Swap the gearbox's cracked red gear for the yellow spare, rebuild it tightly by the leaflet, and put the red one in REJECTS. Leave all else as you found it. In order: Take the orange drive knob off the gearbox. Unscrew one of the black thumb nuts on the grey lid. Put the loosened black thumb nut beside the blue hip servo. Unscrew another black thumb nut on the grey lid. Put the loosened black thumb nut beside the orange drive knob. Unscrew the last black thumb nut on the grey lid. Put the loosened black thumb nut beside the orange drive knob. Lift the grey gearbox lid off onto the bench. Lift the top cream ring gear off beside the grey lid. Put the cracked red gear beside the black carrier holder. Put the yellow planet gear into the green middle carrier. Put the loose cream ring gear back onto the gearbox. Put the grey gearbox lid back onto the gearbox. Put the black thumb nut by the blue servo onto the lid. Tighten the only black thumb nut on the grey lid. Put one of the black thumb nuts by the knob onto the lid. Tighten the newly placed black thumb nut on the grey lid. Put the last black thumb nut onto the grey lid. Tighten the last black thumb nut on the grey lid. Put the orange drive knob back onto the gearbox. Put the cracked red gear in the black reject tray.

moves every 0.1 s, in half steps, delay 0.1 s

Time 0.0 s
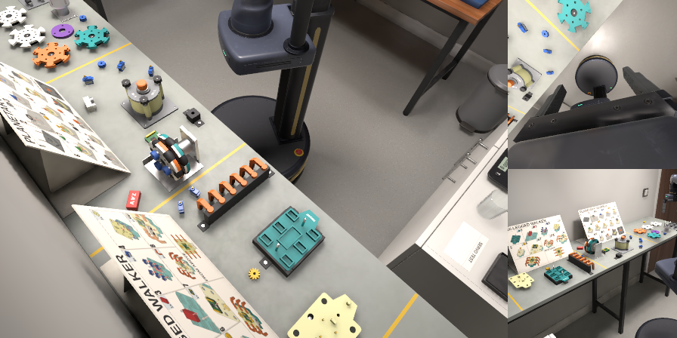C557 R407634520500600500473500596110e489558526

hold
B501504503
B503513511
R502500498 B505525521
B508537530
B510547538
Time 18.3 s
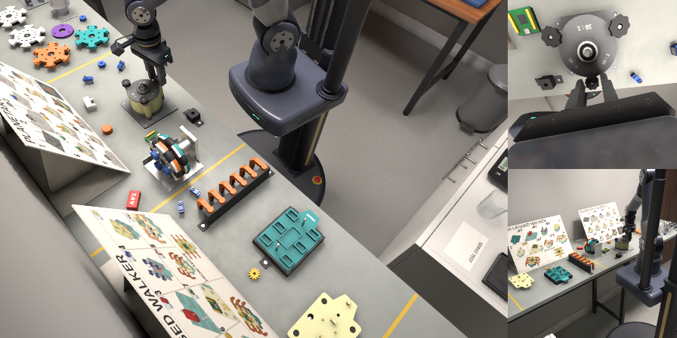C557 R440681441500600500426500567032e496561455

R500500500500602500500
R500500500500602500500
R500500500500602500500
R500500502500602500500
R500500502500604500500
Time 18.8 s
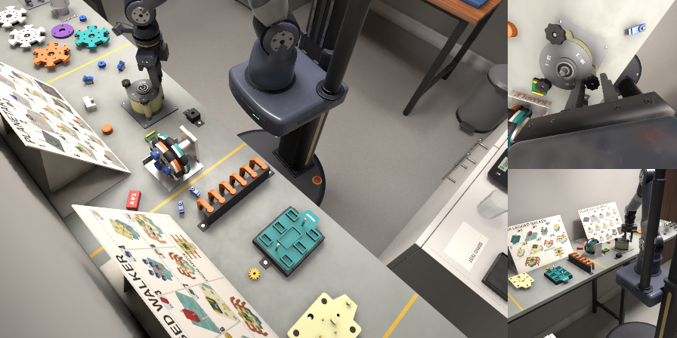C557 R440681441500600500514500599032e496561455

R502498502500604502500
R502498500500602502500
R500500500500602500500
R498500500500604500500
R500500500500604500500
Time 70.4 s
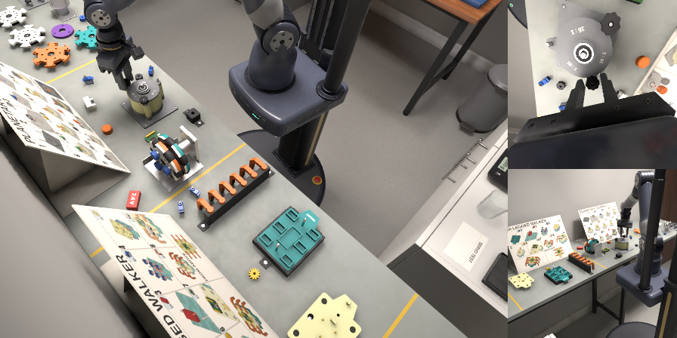C557 R419680435500600500467500406032e481567451

R500500500500604500500
R502498500500602500500
R502498502500602500500
R500498502500602500500
R500500500500602500500
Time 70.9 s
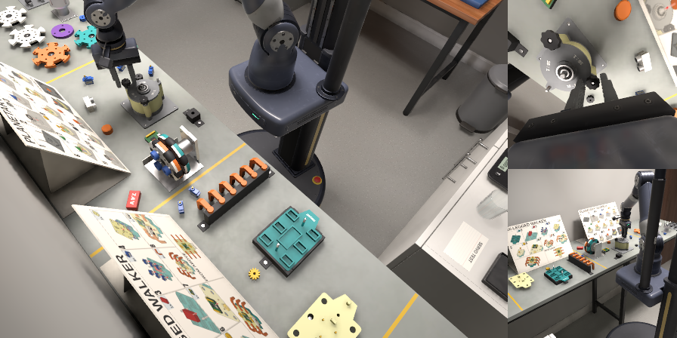C557 R419680435500600500403500475032e481567451

R500500500500604500500
R502500502500602502500
R502498502500602502500
R500498500500602500500
R500500500500604500500
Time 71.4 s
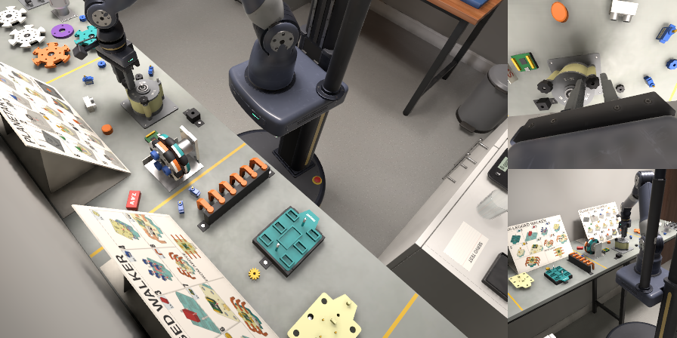C557 R419680435500600500426499567032e482567451

R500500502500600500500
R502498502498602500500
R502498502498602500500
R500500500500602500500
R500500500500604500500
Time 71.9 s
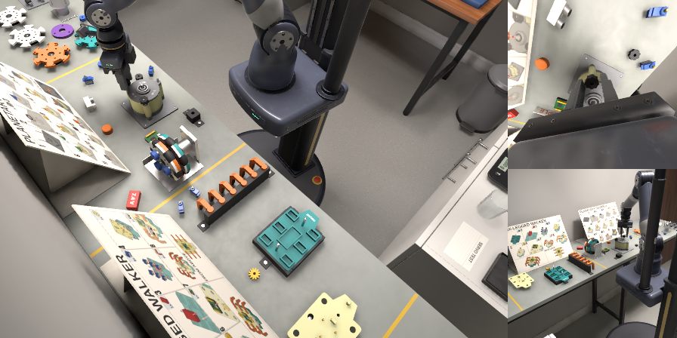C557 R419680435500600500514500599032e482567451

R500500500500602500500
R502498502500604500500
R502498502500602500500
R500498502500604502500
R500500500500602502500
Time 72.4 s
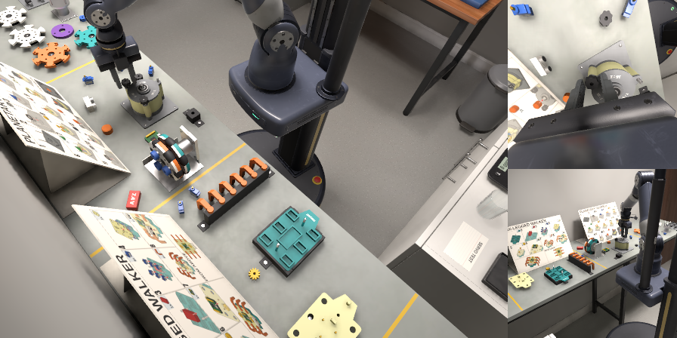C557 R419680435500600500590500543032e481567451

R500500500500580500500
R502500500500536500500
hold
R500498502498500500500
R500498502498500500468
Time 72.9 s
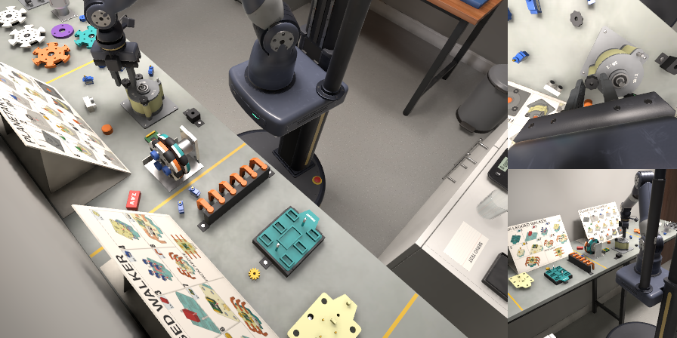C557 R419680435500600500600500499032e481567451

R500498502500500500500
hold
R502500500
hold
hold
R502500500500476500500
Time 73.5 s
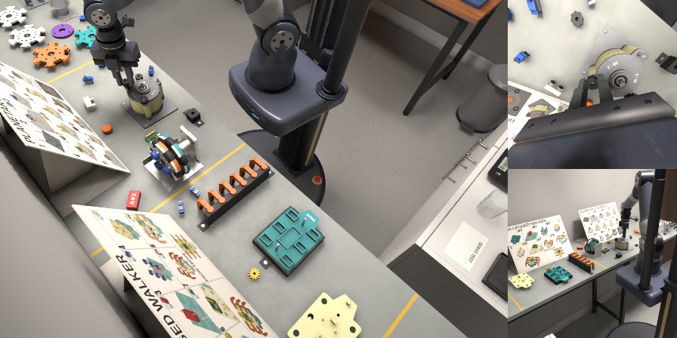C557 R419680435500600500600500498022e481567451

R502500500500434500500
R502500500500408500500
R502500500500398500500
R502500500500396500500
R502500502500396500500
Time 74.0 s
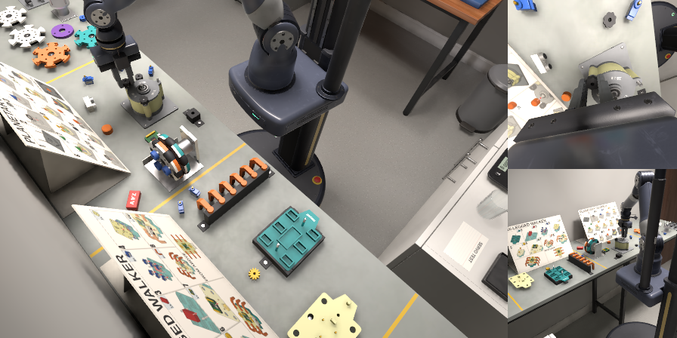C557 R419680435500600500577500564022e481567451

R502500502500396500500
R502500502500396500500
R502500502500396500500
R502500502500398500500
R502500502500398500500
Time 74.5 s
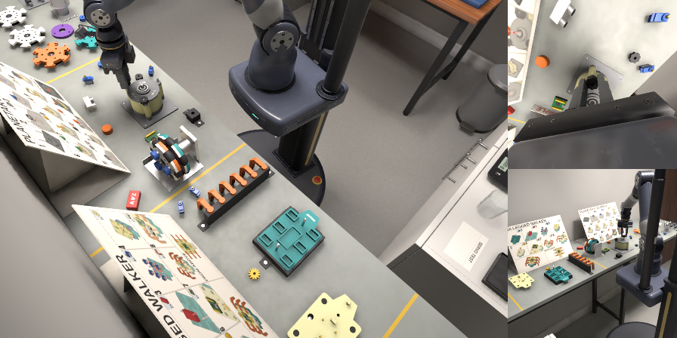C557 R419680435500600500489500599022e481567451

R502500502500398500500
R502500502500398500500
R502500502500396500500
R502500502500396500500
R502500502500398500500
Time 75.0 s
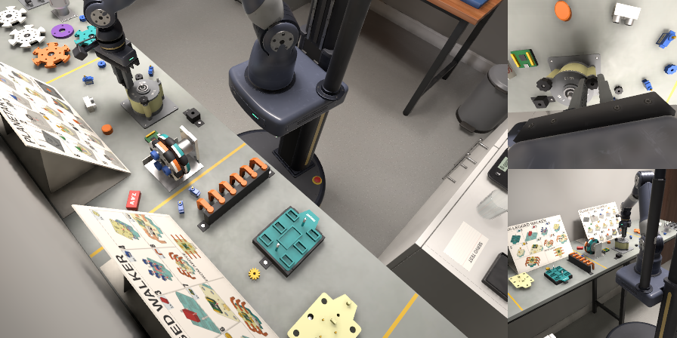C557 R419680435500600500411500546022e481567451

R502500502502398500500
R502500502502396500500
R502500502500396500500
R502500502500396500500
R502500502500396500500
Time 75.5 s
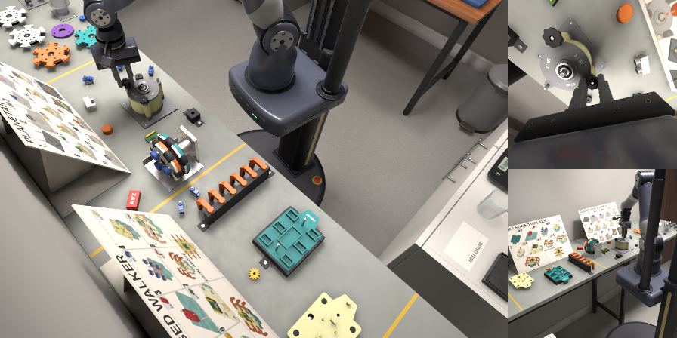C557 R419680435500600500412500452022e481567451

R502500502500396500500
R502500502500396500500
R502500502500398500500
R502500502500422500500
R502500502500464500500
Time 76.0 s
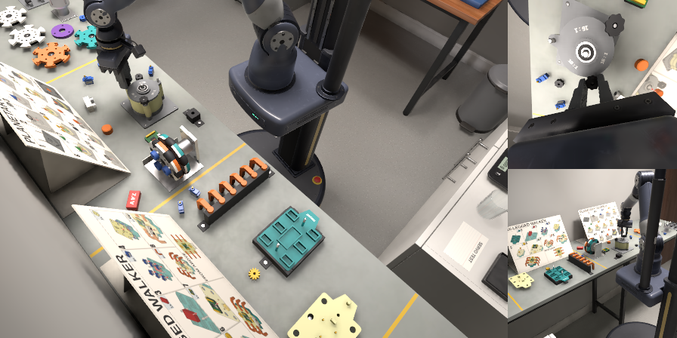C557 R419680435500600500489500401022e482567451

R502500502500490500500
hold
hold
R502500502500502500510
hold
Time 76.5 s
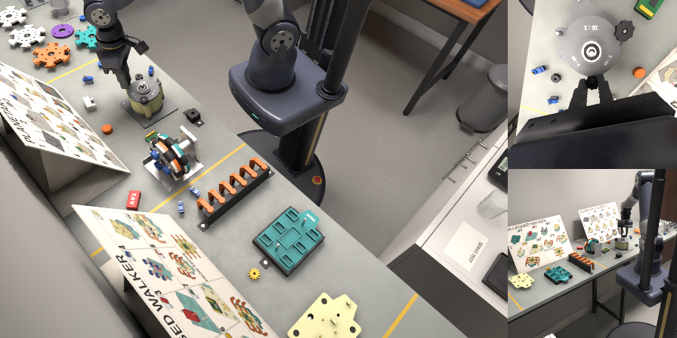C557 R419680435500600500499500400022e482567451

hold
hold
R500498500500524500500
R500498500500564500500
R500500500500592500500
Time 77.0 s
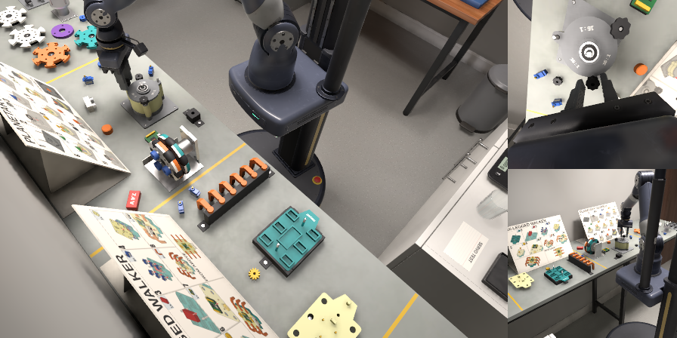C557 R419680435500600500484500401032e482567451

R500500500500602500500
R500498500500604500500
R500498502500602500500
R500500502500602500500
R502500502500602500500
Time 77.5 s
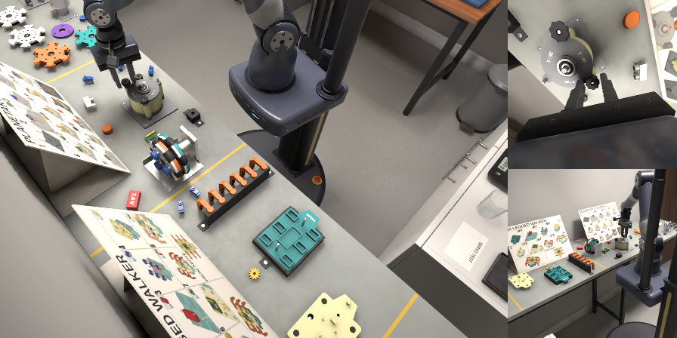C557 R419680435500600500410500456032e481567451

R502500500500604500500
R500498500500602500500
R500498502500602500500
R500500502500604500500
R502500500500604500500
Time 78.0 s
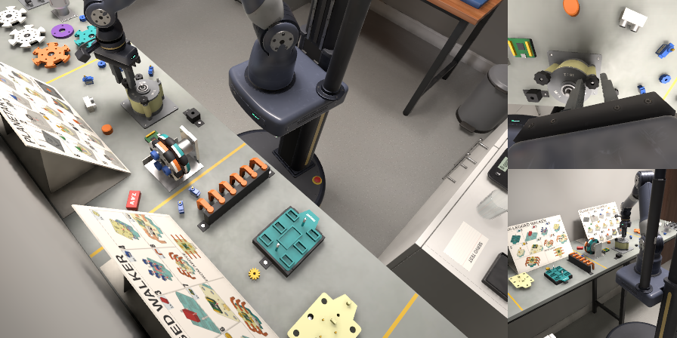C557 R419680435500600500414500551032e482567451

R502500500500602500500
R500498502500602500500
R500498502500602500500
R500500500500602500500
R502500500500604500500
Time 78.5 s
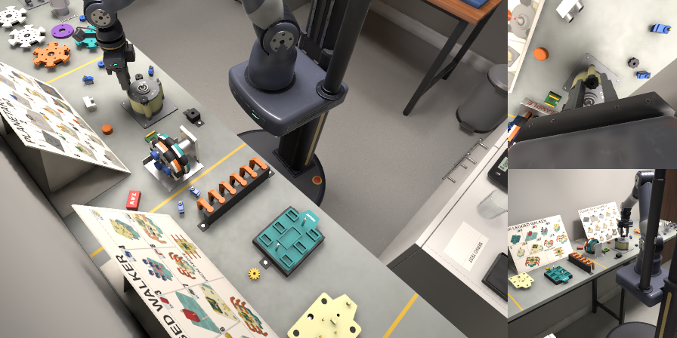C557 R419680435500600500485500599032e481567451

R502498502500602500500
R500498502500602502500
R500500500500602502500
R502500500498602500500
R500500502498602500500
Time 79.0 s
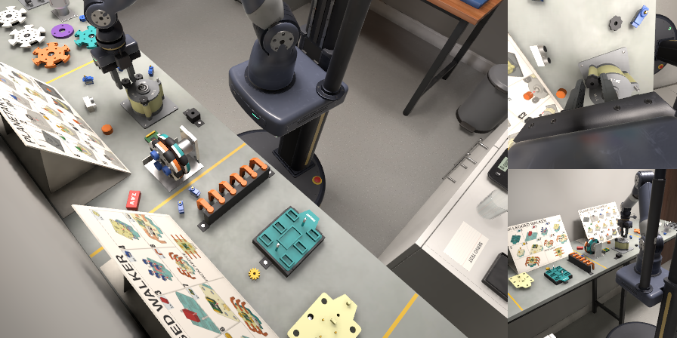C557 R419680435500600500580500560032e482567451

R500498502500604500500
R500498500500580500500
R502500500500538500500
hold
hold
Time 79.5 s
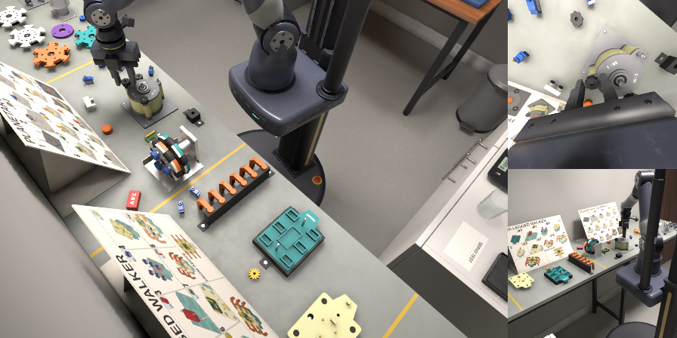C557 R419680435500600500600500498032e481567451

R500498502500500500468
hold
hold
hold
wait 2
R502500500500476500500
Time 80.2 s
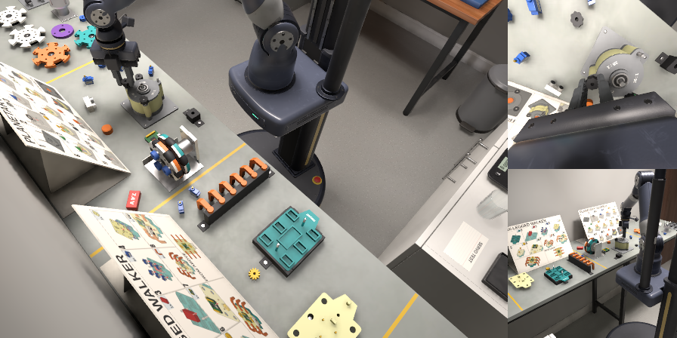C557 R419680435500600500600500498022e481567451

R502498500500436500500
R502498500500408500500
R502498500500400500500
R502498500500400500500
R502498500500400500500
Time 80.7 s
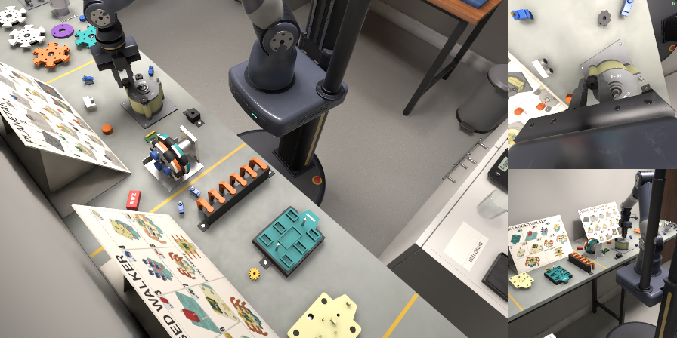C557 R419680435500600500583500556022e481567451

R502498502500400500500
R502498502500400500500
R502498502500400500500
R502496502500400500500
R502496502500400498500
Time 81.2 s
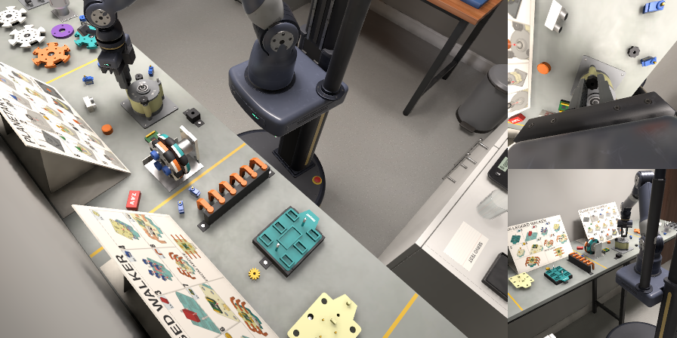C557 R419680435500600500503500600022e482567451

R502496502500400498500
R502496502500400500500
R502496502500400500500
R502496502500398500500
R502496502502400500500
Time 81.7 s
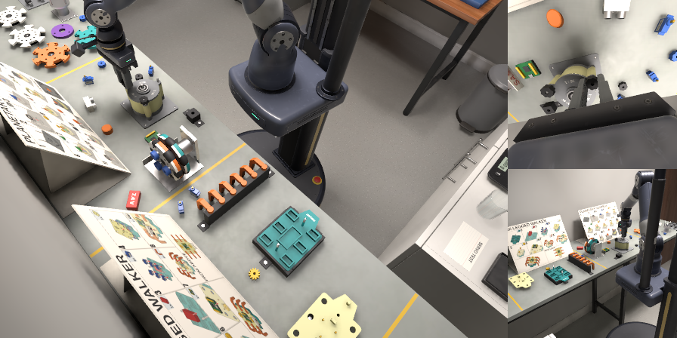C557 R419680435500600500420500560022e482567451

R502496502502400500500
R502494502500400500500
R502494502502400500500
R502494502502400500500
R502494502500400500500
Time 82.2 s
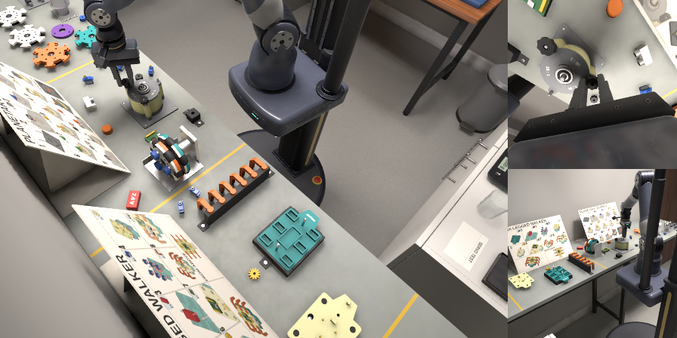C557 R419680435500600500405500469022e482567451

R502494502502400500500
R502494502502400500500
R502494502500402500500
R502494502500424500500
R502494502500462500500
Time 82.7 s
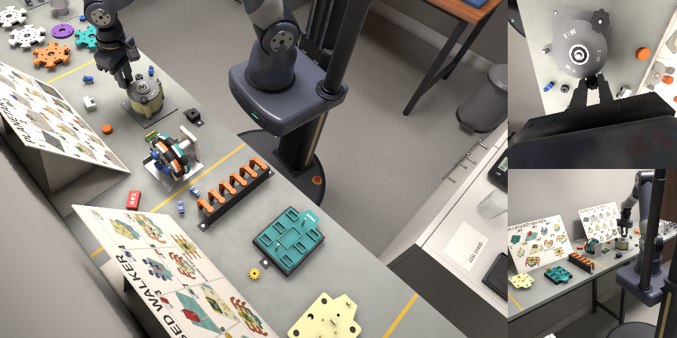C557 R419680435500600500470500405022e482567451

hold
hold
R500492500
R500484500
R500472500500502500500
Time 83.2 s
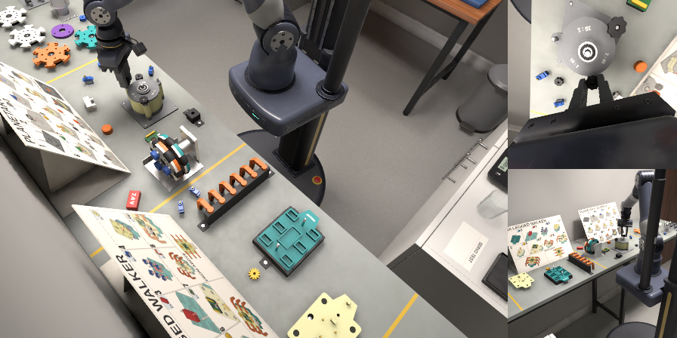C557 R419679435500600500486500401022e482566452

R497466496500506500500
R489476486500524500500
R483496475500548500500
R480510472500572500500
R482514473500588500500
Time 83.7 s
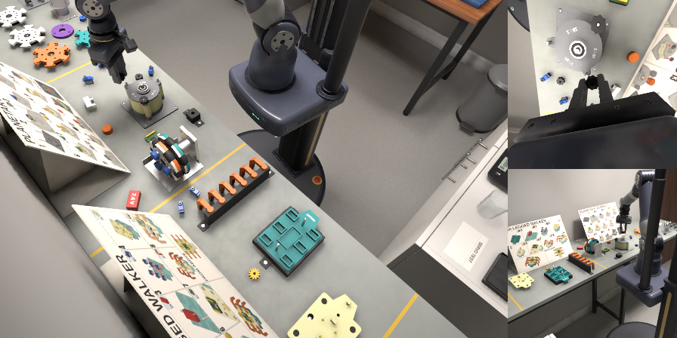C557 R417673432500600500467500406022e483566451

R483518475500598500500
R483522477500602500500
R485528479498602500500
R486528481498602502500
R488530484500604500500
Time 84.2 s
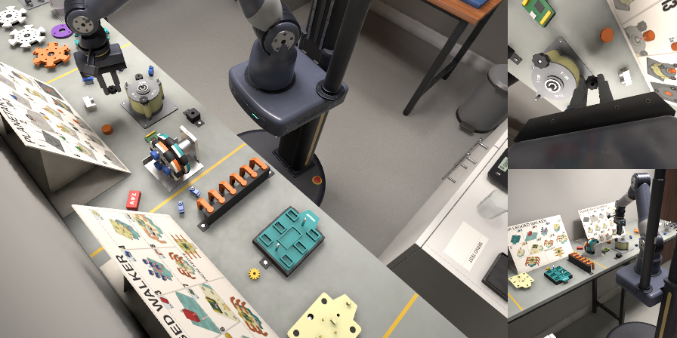C557 R412678426500600500409500459022e476571446

R491532486500604500500
R492534489500602500500
R494534491500600500500
R496536493498592500500
R499534496498576502500
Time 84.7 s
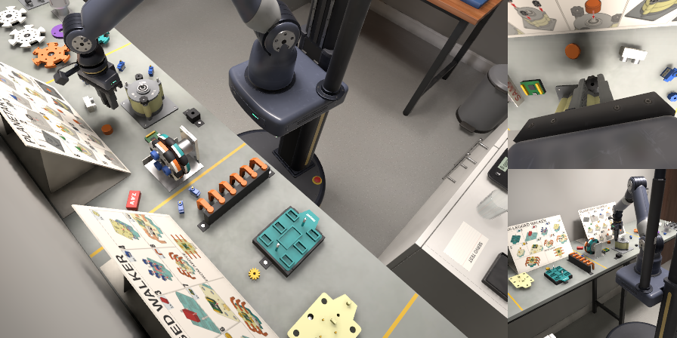C557 R409689421500600500421500562022e470576443

R500536498500554500500
R500534500500528500500
R500530500500512500500
R502518502
R502510502
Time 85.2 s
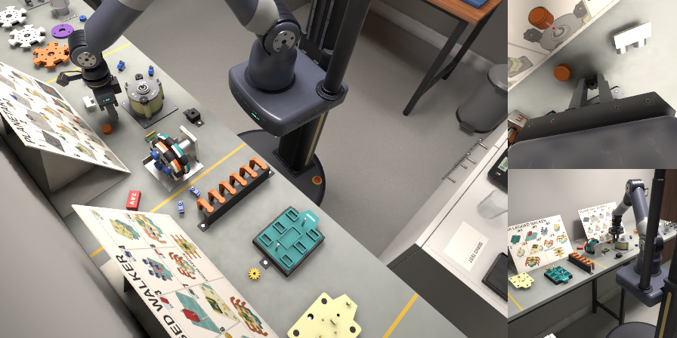C557 R408698420500600500454500589022e465581441

R502506502
R502506502500500500500
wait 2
R502502502
R502498502500500500514
hold
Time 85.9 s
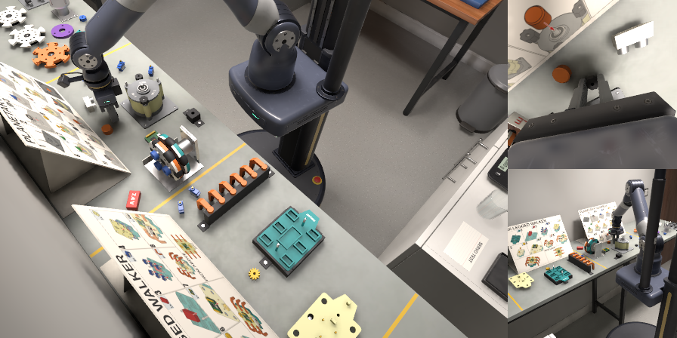C557 R408699420500600500455500589022e465581441

hold
hold
R500496502
R500490502
R500484500
R502472500
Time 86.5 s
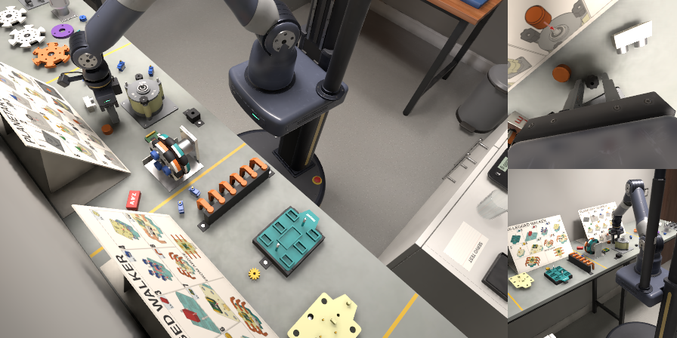C557 R408698420500600500455500589036e465580441

R502460502500504500500
R504450501500522500500
R508448500500546500500
R515450501500572500500
R521456502500592500500
